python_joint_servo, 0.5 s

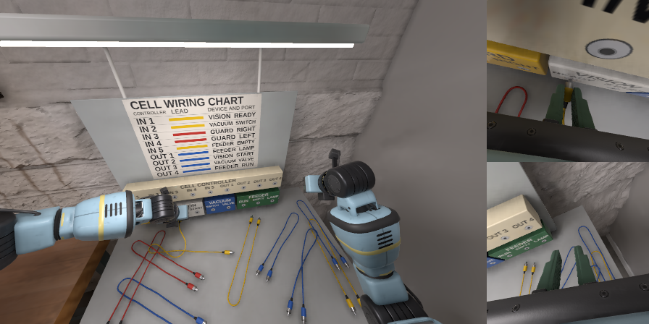R joints 37 13 -12 120 10 -105 18, 513 -238 249, 67 -1 -75, -1 -100 0, 21. L joints 81 46 -103 98 44 -59 82, 526 269 61, 48 9 -87, 19 -98 1, 13. Torso joints 519. Base. Head 0 34. Camera 96 0 642, 83 0 -56, 0 -100 0
right.servo_j([0.641, 0.227, -0.208, 2.088, 0.171, -1.835, 0.309])
right.gripper.move(0.021)
left.servo_j([1.418, 0.795, -1.798, 1.703, 0.759, -1.035, 1.429])
left.gripper.move(0.013)
torso.move(0.519)
base.move(0.000, 0.000, 0.000)
head.move(0.000, 0.600)

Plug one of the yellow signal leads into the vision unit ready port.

right.servo_j([0.644, 0.226, -0.209, 2.081, 0.171, -1.831, 0.308])
left.servo_j([1.418, 0.772, -1.789, 1.638, 0.785, -1.009, 1.389])
left.gripper.move(0.000)
